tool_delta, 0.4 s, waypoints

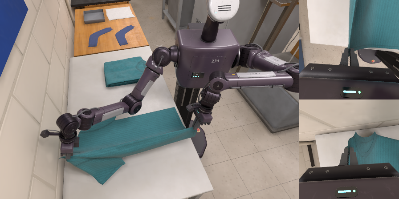R -380 798 338, -26 94 -23, -24 17 95, 4. L 229 799 493, -18 97 -17, -24 12 96, 4. Base. Camera 987, -1 76 65, 100 1 0

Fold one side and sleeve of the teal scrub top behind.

R500499499500501500501 L500499498500500500501 B500500500
